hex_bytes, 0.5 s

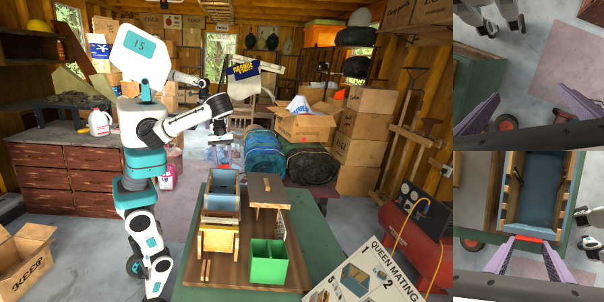R 12 536 1136, 15 98 -10, -99 15 2, 59. L -129 423 1495, 0 100 0, -44 0 90, 128. Base. Camera 689, 2 37 93, 100 -5 0

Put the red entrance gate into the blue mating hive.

7F88268837757E88079DD800800800800800800000800800800
